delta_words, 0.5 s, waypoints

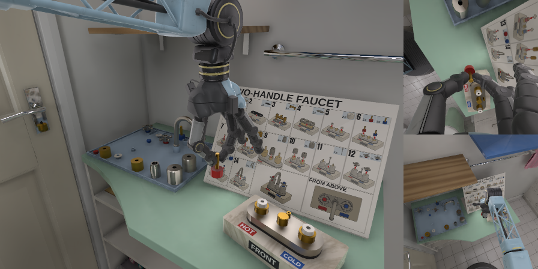R 32 268 495, 5 100 4, 84 -6 53, 4, tips 0 -15 175, 30 100 175, 0 12 178, -30 99 175. Camera 1250, 0 40 92, 100 1 0

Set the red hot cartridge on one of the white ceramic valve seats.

R right 83 down 3 near 63 ccw 9 tipright 1 close 4t500510496i500500500m500483493r500500500
